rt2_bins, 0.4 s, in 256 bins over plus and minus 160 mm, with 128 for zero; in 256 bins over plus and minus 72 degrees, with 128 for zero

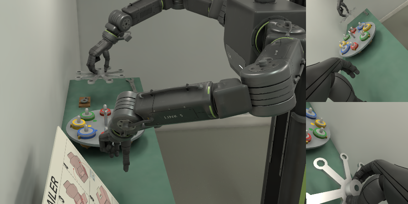R 551 -298 925, 0 -1 -100, 92 39 0, 27, tips 13 19 104, 20 58 105, 5 59 105, -8 35 47, -18 35 43. L 507 281 878, 0 0 -100, -34 94 1, 62, tips 13 -2 105, 20 -77 106, 5 -77 105, -9 -34 55, -18 -33 50. Base. Camera 539 1175 1419, -12 -91 -39, -99 13 1

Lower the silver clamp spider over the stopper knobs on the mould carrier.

0 125 188 134 128 128 138 216 128 128 128 128 128 128 128 128 128 128 128 128 128 128 128 128 128 128 128 128 128 57 128 128 128 128 128 128 128 128 128 128 128 128 128 128 128 128 128 128
